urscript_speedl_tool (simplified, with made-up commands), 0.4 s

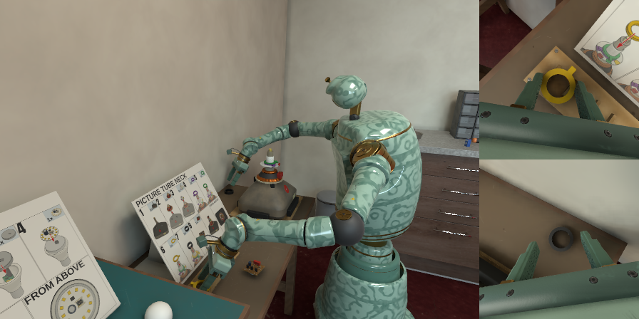R -43 598 1521, -48 87 -15, -30 0 95, 66. L -110 635 778, -53 84 -7, -13 0 99, 51. Base. Camera 665, 0 30 95, 100 0 0

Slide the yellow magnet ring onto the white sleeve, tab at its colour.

right: speedl(in_tool([0.000, 0.000, 0.000, 0.00, 0.00, 0.00]), a=5)
right: rq_move(103)
left: speedl(in_tool([0.044, 0.072, -0.146, -0.13, 0.00, 0.21]), a=5)
left: rq_move(160)
set_base([0.000, 0.000, 0.000])
